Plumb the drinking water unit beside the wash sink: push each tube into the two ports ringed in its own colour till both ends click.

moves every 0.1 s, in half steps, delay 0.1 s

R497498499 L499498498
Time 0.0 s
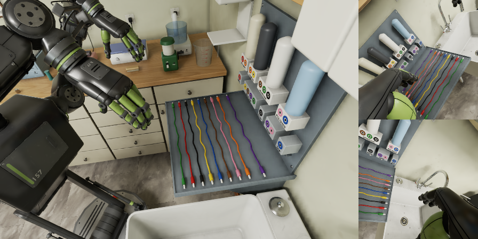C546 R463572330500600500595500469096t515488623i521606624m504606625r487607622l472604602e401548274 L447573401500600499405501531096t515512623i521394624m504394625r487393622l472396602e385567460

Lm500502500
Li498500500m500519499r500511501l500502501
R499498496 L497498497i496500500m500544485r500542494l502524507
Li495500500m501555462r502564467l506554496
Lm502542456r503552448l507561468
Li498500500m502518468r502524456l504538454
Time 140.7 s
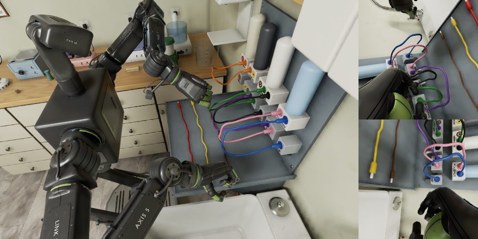C546 R523638310552574457566498575007t518532606i518563608m506544574r490540566l479539560e447603248 L512617393549571551436490576006t518468606i518438608m506457575r490460566l478461560e464561462

R485522549503528503500e584482538 L475544583495462498500e489510528
R486522551503528503500e587482547 L480552581495462498500e495514526
R486522551501528502500e589486557 L484558579495462498500e502522523
R484522552501526502500 L486562579495462498500
R483522550501526502500 L489564575495464498500
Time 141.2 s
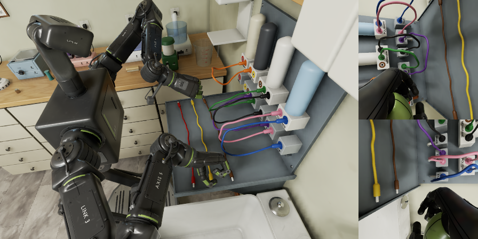C546 R519645323537576446583498555007t518532606i518563608m506544574r490540566l479539560e470600262 L505631415530573561413494549006t518468606i518438608m506457575r490460566l478461560e463567470

R482522548503526501500 L493564574495464498500
R484522547503526501500 L496564571495462498500
R486522546501526504500e561506577 L497564568495462498500
R493524543501526504500e552498576 L503558561494464496500
R504524537501526502500e541492572 L509550550494466496500e508532510
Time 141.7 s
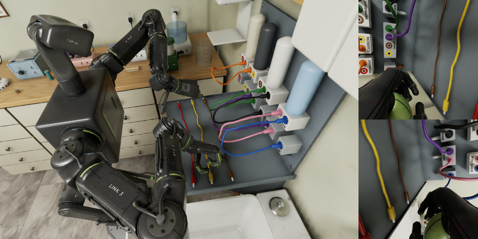C546 R515652336522578441594499533007t518532606i518563608m506544574r490540566l479539560e487601282 L504650435509576564401498516006t518468606i518438608m506457575r490460566l478461560e465579477

R521522526501526502500e530488559 L525538535495468498500
R536522516503524501500e519486544 L540528521497472499500
R543518505503518501500e511484528 L545518506497478499500
R542512498503512501500e505482519 L543510496497486499500
R533506496500508500500e503486514 L533502491499492498500
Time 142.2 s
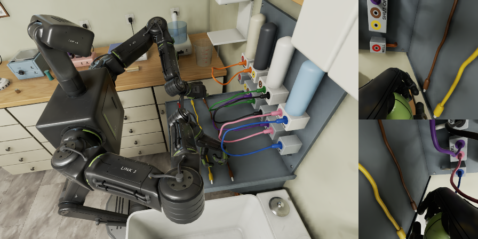C546 R524659341507579439599500512007t518532606i518563608m506544574r490540566l479539560e492597293 L513659442493578562401500489006t518468606i518438608m506457575r490460566l478461560e470584474

R518504497500506500500 L519500495499496498500
R506500500 L507496497499498498500
hold
hold
hold
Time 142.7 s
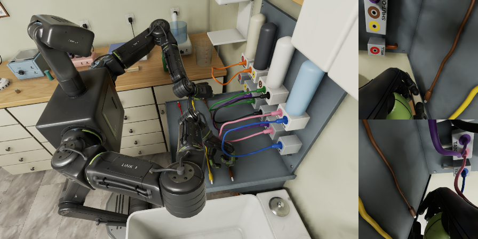C546 R527659341505579438600500509007t518532606i518563608m506544574r490540566l479539560e493596294 L516660441492579561401500487006t518468606i518438608m506457575r490460566l478461560e471585472

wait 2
R499498498 L501500497
hold
R497498499 L499498498
R497498499
hold
R500500500 L499500498
R516510502500498500500 L507510495500494500500
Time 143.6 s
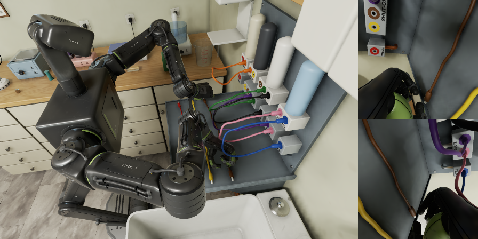C546 R527659340505579438600500509007t518532606i518563608m506544574r490540566l479539560e493597294 L517660440492579561401500487006t518468606i518438608m506457575r490460566l478461560e471586471

R531522503 L514522492500488500500
R531528503501498497500 L514528492500488500500
R520528503501498497500 L510528494500492500500
R507520502 L503520497
R498512501 L497512499
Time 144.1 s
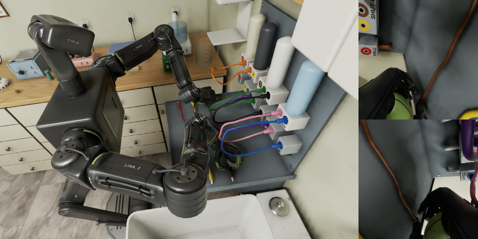C546 R533666341507579439599500511007t518532606i518563608m506544574r490540566l479539560e494601296 L520666439487578561402500479006t518468606i518438608m506456575r490460566l478461560e475591467

hold
R497500499 L498500501
hold
hold
R498500501t500504500i501495500 L498500501t500496500i501505500
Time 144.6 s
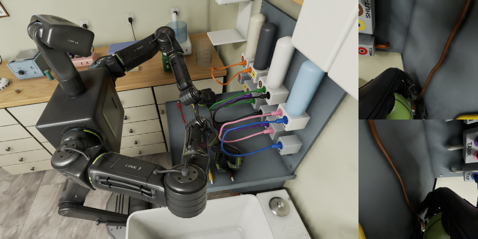C546 R533667341507579439599499511006t518532606i518562608m506544574r490540566l479539560e494601296 L520668439487579561402500479006t518468606i518438608m506457575r490460566l478461560e476591467

R498502501 L498502501
Rt500504500 Lt500496500i500505500
R497504499i500495500 L497500499i500505500
Li500505500
Rt500502500i500496500 Lt500498500i501505500
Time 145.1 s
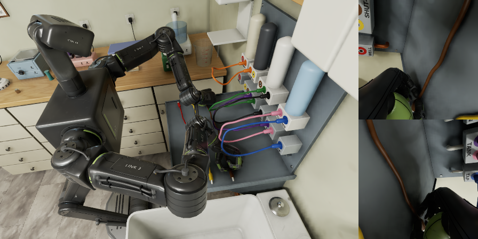C546 R533667341508579439599499511000t517536606i519556607m506544574r490540566l479539560e494601296 L520668439487579561402500479000t518464606i519445608m507456575r490460566l478461560e476592467

Rt500497500i500496500 Lt500503500i501505500
Li501505499
Ri500496500 Li501505499
Ri501496500 Li500505499
Lt500496498i500503498m500500499
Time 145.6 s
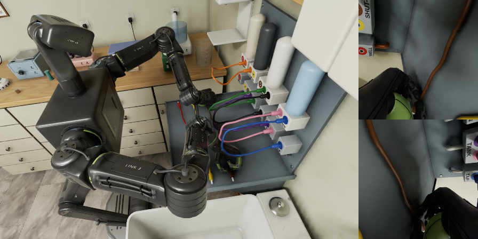C546 R534667341508579439599499511000t517533606i519553607m506544574r490540566l479539560e494601296 L520668439487579560402500479000t518467607i519449608m507456575r490460566l478461560e476592467

Ri500496500 Lt501488494i502509493m500500497r500500498l501499498
Rt500504499i500498499m500500499 Lt502481489i504515488r500500497
Rt501512495i502491495m500500497r500500498l500501498 Lt502480488i504517487m500500497l501500497
Rt502518490i503485489r500500497l501500497 Lt502481490m500500497r500500497l500500497
R496502500t502519489i504483488m500500497r500500497l501500497 Lm500500497r500500497
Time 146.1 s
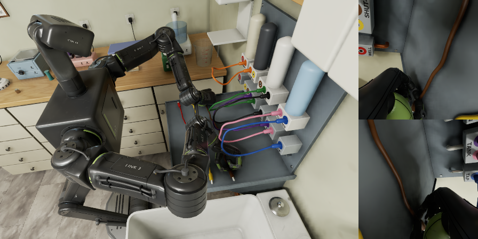C546 R533667341507579439599499511000t518536605i519552607m506544572r490540565l479539558e494601296 L520668439487579560402500479000t519464605i519449607m507456571r490460562l479461557e476592467

Rm500500497r500500497l501501497 L498498501t502482489m500500497l500500498
R496500500m500500497r500500497l501500498 L498496501t502481489m500500497r500500497l501499498
Rm500500497r500500497l500500498 Lm500500497l501499498
Rt502518489m500500497r500500497l500500498 Lt502483490i504516488m500500497r500499497l500499498
Rm500500497l500500498 Lt501487493i503513491m500500497l500500498
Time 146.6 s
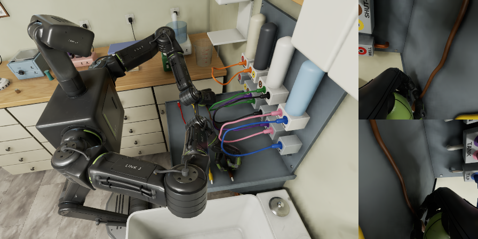C546 R533667341507579439599499511000t518536605i519552607m506544568r490540560l479540554e494601296 L520668439487579560402500479000t518463606i519449608m507456566r491459558l479459553e476592467

Ri504483488m500500497r500501497l500501498 Lt500491496i502509495m500500497r499499498l500500498
Rm500500497l500501498 Lm500499498l500499498
Rm500500497 Li502509494m500499498r499499499
Rm500501498r500501499l500501499 Li502510494
Rl500501499 Lr500498499
